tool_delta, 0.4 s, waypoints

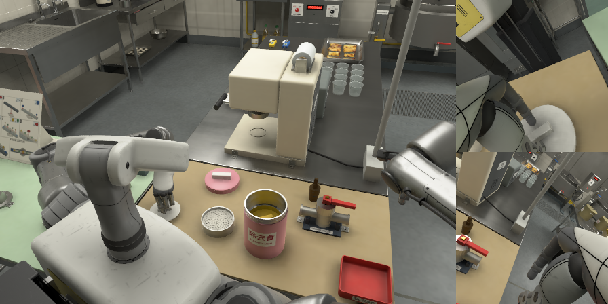R 385 553 578, 0 100 1, 44 -1 90, 11, tips 15 32 135, 16 70 136, 7 47 80, -11 44 71. L -251 824 830, 0 100 -1, -11 1 99, 14, tips 15 -29 134, 17 -72 135, 7 -47 80, -11 -44 71. Base. Camera 854, -2 59 81, 100 4 0

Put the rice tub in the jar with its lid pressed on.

R500500500500500500501t500499500i500501499m500500500r500500500 L500500506499500501497t500497500i500503500m500500500r500500499 B500500500
